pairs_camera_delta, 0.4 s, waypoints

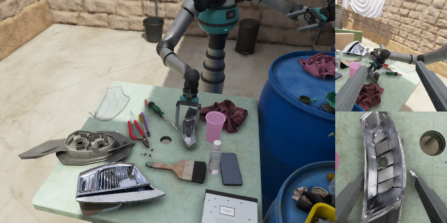R 87 64 1264, -9 96 27, -97 -14 19, 80. L 567 -398 1220, -94 27 -21, -34 -82 46, 80. Camera 886, 0 -77 -64

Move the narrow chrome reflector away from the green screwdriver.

R: position x=+0 y=+0 z=+0 rotation rx=-0.1 ry=+0.0 rz=+0.0 grip=-4 | L: position x=+0 y=+0 z=+0
